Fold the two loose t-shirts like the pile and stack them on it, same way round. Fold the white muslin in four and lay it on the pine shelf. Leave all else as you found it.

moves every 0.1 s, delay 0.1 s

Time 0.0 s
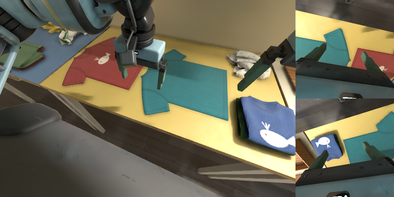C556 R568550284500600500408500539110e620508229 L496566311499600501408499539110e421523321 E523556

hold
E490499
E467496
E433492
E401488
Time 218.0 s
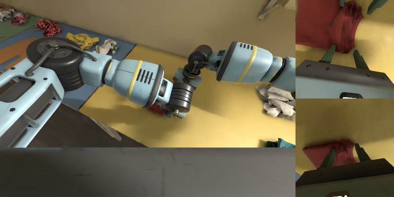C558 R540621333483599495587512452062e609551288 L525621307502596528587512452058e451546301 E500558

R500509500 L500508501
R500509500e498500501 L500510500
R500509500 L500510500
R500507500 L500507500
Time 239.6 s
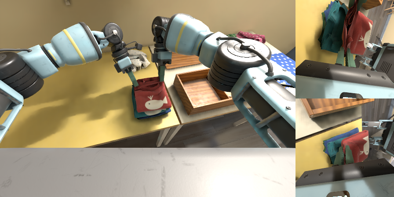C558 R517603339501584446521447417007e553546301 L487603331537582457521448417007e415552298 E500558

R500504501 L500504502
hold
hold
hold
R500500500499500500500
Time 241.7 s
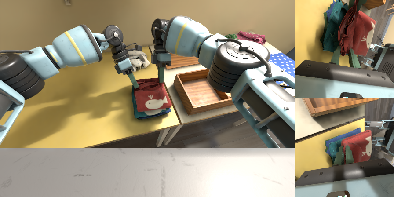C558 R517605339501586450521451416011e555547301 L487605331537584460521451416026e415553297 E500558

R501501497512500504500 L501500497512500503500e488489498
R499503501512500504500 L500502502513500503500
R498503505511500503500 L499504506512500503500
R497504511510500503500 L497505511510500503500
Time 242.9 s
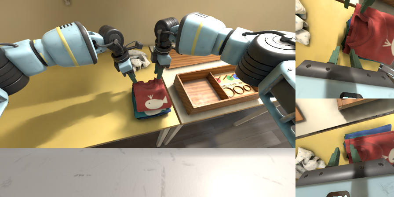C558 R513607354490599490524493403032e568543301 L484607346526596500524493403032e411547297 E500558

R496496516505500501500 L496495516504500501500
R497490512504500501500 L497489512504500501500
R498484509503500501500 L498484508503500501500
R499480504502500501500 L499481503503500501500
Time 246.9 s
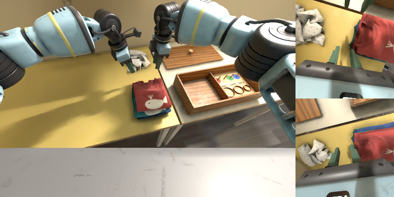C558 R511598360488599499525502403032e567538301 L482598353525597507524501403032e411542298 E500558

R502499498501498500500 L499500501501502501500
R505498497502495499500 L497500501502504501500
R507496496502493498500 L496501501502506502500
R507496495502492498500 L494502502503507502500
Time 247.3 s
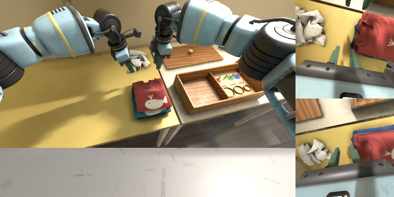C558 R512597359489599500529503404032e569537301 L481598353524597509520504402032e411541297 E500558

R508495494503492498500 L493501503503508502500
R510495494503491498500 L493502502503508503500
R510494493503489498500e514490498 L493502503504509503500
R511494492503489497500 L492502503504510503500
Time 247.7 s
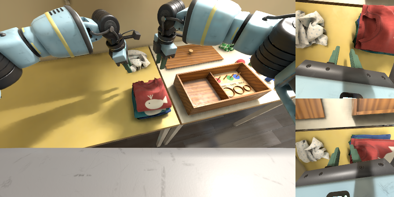C558 R516595357492600503542506409032e575535301 L478598354521597510508509401032e410541297 E500558

R511493491504488497500 L491502503504511504500
R512493491504487497503 L491502503505511504500
R514492491504487497500 L491502504505512504500
R514492491504486496500 L490502504505512504500
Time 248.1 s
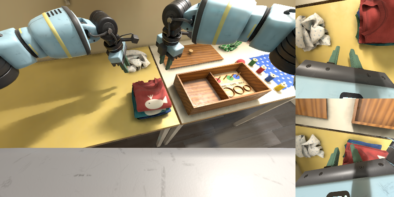C558 R521592353496600508558509419035e582531299 L475599356518597514491516402032e408541297 E500558

R514492490505486496500 L489502504505513504500
R514492489505485496500 L489502504505513504500
R516492490505485496500 L489503505505513505500e497496499
R517492489505485496500 L489504505505514506500
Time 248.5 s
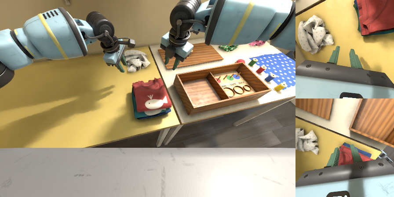C558 R528588348499599515575511435035e591527296 L470600357515597518471521407032e406541296 E500558

R517492489506484497500 L489504506505514506500
R517492489507484497500 L488504506505514506497
R517493488507484497500 L488504507505514506497
R517493488507484497503 L489505507505514507500
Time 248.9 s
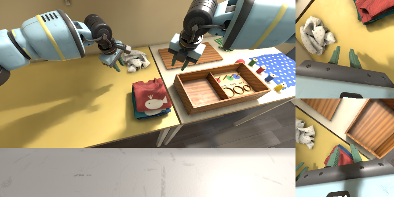C558 R535585344499597525589512456035e601525292 L465602360510597522450524417029e405540295 E500558

R518493488506485497500 L489506508505513507500
R518494488507485497500 L488506508505513507500
R517494489507485497500 L488506509505513508500
R517494489507486497500 L489506509504512508500
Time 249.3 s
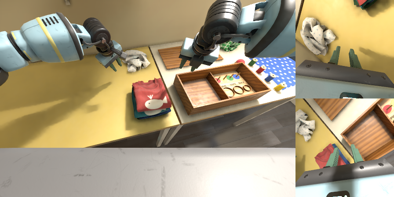C558 R544582338496593536598511482038e615524283 L459605364504596528429523433029e404541295 E500558

R517494489507486497500e523498480 L490506508504512508500
R517495489507487498500e522499479 L490506508504512507500
R516495490506487498500 L490506508504511507500
R515496490506488498500 L490507508504510507500
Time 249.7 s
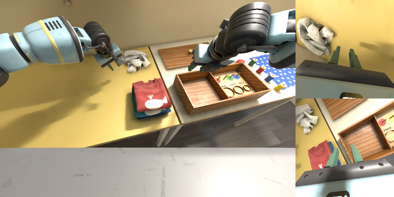C558 R550580334492590544600508500038e622524276 L455607367500594533418519446029e404541295 E500558

R514496491506488498500 L491506508504509507500
R514496492506489498500 L492505508503509506500
R513496492505490499500 L493505507503508506500
R512497492504491499500 L493505506503507506500
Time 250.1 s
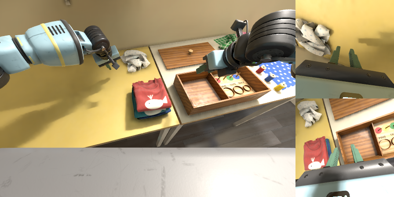C558 R556578330487586550598504518038e631526267 L452610371496592538410513459029e404542295 E500558

R510497494504492499500 L494504505503507505500
R509497494504492499500 L494504505502506504500
R508497495504493499500 L494504504502505504500
R507498496503495499500 L496503504502505503500
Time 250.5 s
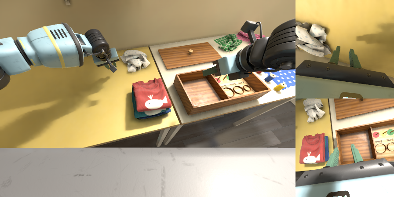C558 R561577327481582553595501532038e638529257 L449612373493590542405506470029e404542295 E500558

R504499498
R501500499500499500500
L499500500
R500500500
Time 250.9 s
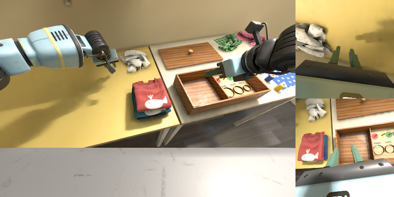C558 R562576326480582554594500534038e639529255 L448612374493590543404506472029e403543294 E500558

hold
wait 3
B501502499
B502506496
B505512492
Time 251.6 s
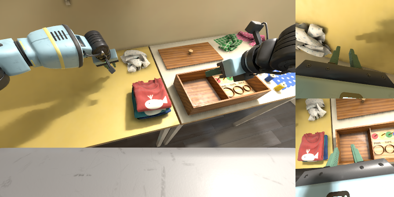C558 R562576326480582554594500534038e638529255 L448612374493590543404506472029e403543295 E500558

B508518489
B510524485
B512528482
B514531479
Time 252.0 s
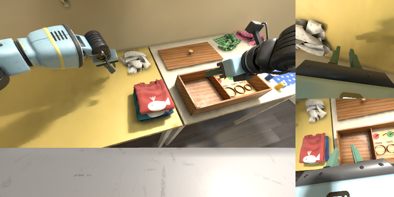C558 R562576326480582554594500534038e638529255 L448612374493590543404506472029e403543294 E500558

B515533478
B515535477
B515535477
B514533478
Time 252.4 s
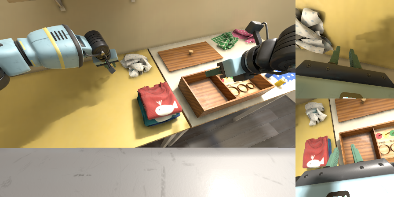C558 R562576326480582554594500534038e637529254 L448612374493590543404506472029e402543296 E500558

B513530480
B512527483
B510523485
B507517488
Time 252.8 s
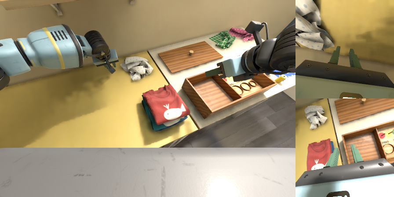C558 R562576326480582554594500534038e639529255 L448612374493590543404506472029e403543294 E500558

B505511492
L502499499500500501500 B502505497
hold
hold
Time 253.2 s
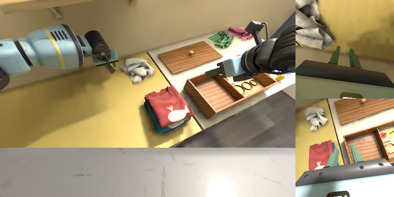C558 R562576326480582554594500534038e639529255 L448613374492590543404505472029e404543294 E500558

hold
hold
hold
L502501504499501500500
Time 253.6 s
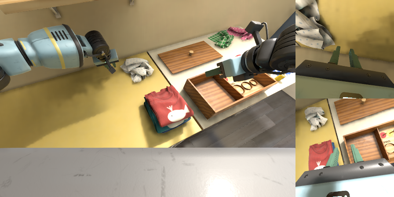C558 R562576326480582554594500534038e638529255 L448612374492590543404505472029e404543295 E500558

L504503509499503499503
L507505513498505498500
L507505516498506498500
L508506518498506498500
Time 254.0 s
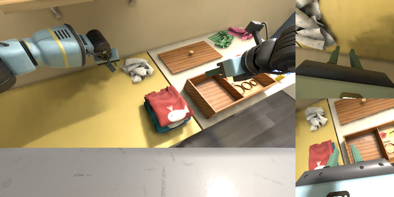C558 R562576326480582554594500534038e638529255 L450614378496591541403506477032e409545296 E500558

L509507518497507498500
L509508517497507497500
L507509516498507497500
L506509514498506497500
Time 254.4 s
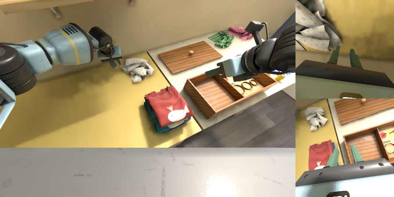C558 R562576326480582554594500534038e638529255 L454617386504593537401509486032e418550299 E500558

L506507512498506497500
L505506509498505497500
L503506506499503498500
L502503504
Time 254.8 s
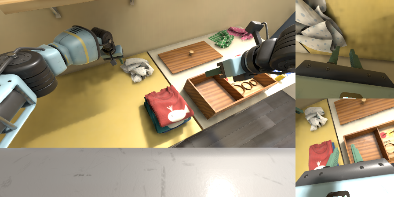C558 R562576326480582554594500534038e638529255 L456620390511594534401513494032e428554300 E500558

L501501502500501500500
L500500500
hold
hold
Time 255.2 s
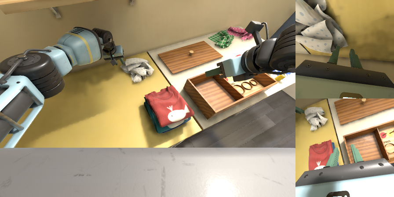C558 R562576326480582554594500534038e638529255 L456621391511594533401514495032e429554300 E500558

L500502501
L501504501
L502507500
L502508501
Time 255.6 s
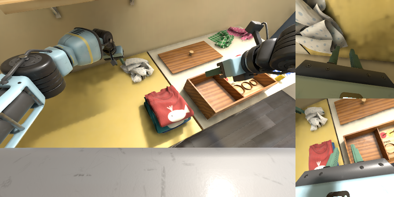C558 R562576326480582554594500534038e638529255 L457622391511594533401514495032e430555300 E500558

L503509501
L503508501
L502507501
L501505501
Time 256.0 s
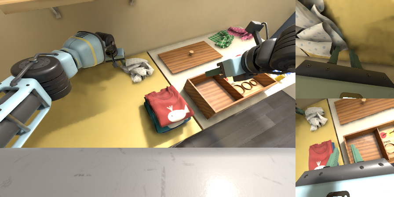C558 R562576326480582554594500534038e638529255 L458625392511594533401514495032e435557300 E500558

L501503500
L501501500
hold
hold
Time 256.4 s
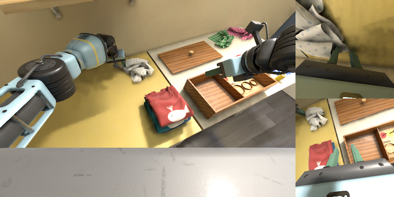C558 R562576326480582554594500534038e638529255 L458627392511594533401514495032e436558300 E500558

L500501500
hold
L500501500
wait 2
L500501500
L500502500
hold
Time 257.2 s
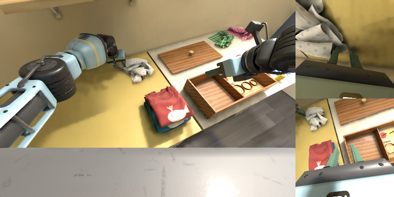C558 R562576326480582554594500534038e638529255 L458627392511594533401514495032e437558300 E500558

hold
L501502500500500500495
L502502500500500500490
L504502500
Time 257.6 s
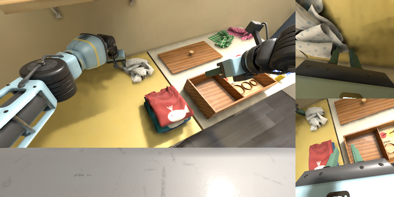C558 R562576326480582554594500534038e638529255 L458627392511594533401513495024e437558300 E500558

L505502501500500499493
L505502501
L504502500500500500495
L504502500
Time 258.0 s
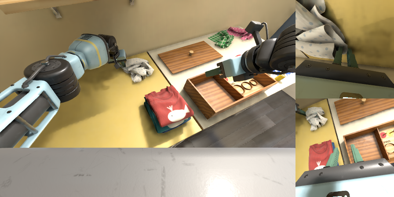C558 R562576326480582554594500534038e638529255 L459627392511594533401513495011e439558300 E500558

L504502500500500500495
L505502500500500499495
L504501501500500499495
L503501501
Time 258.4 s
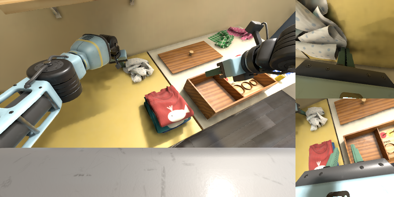C558 R562576326480582554594500534038e638529255 L461627392511594533401514495002e440558300 E500558

hold
L500501500
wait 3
L497498499500499499500
L494494496500499497500
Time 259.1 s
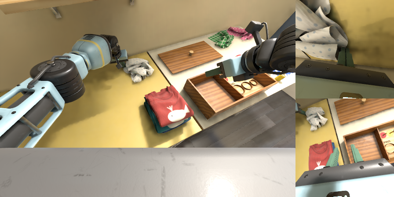C558 R562576326480582554594500534038e638529255 L462627392512594533401514495001e440558300 E500558

L490491494500499496500
L490489492500498495500
L490490489501498495500
L488490487501497496500
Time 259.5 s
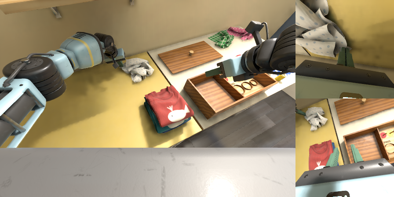C558 R562576326480582554594500534038e639529255 L458624389516593534402520493001e422555299 E500558

L485491485501497496500
L485491483502496495500
L484493482502496496500
L483493481502496496500
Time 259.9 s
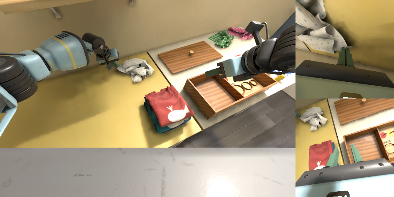C558 R562576326480582554594500534038e638529255 L452620382520590538404526488001e405552294 E500558

L483492480501496496500
L483492479501495496500
L484492479501495495500
L484494479500495495500
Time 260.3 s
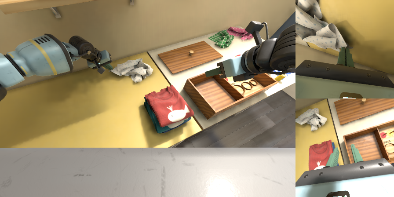C558 R562576326480582554594500534038e638529255 L444617373522588541407532482001e390550286 E500558

L485494480499496496500
L486494481499496496500e479493483
L487494482499496496500
L488495483499496496500
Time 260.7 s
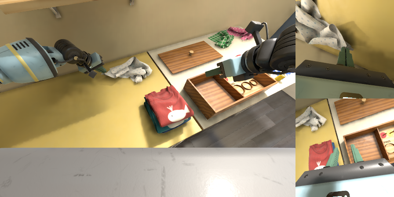C558 R562576326480582554594500534038e638529255 L438614365525587543411538476001e381548279 E500558

L489496485499496497500
L490497487499496497500
L492497489500497498500
L494497491500498498500
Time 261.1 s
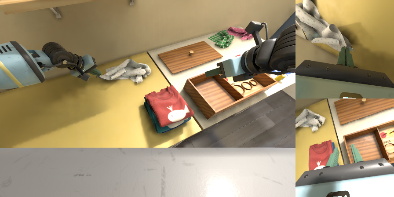C558 R562577326480582554594500534038e638529255 L433612358527586543414542470001e375547273 E500558

L497498495
hold
hold
L500500500
